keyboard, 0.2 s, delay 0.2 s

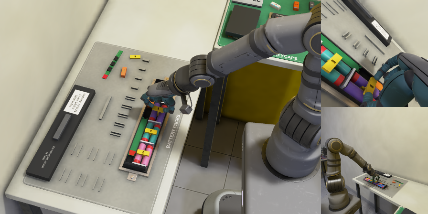R 8 1017 768, -1 100 0, -92 0 39, 16, tips 14 18 91, 14 58 92, 5 37 53. Base. Camera 1049, 1 80 61, 100 -1 0

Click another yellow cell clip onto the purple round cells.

> f4 w1 x15 middle 0 1 0
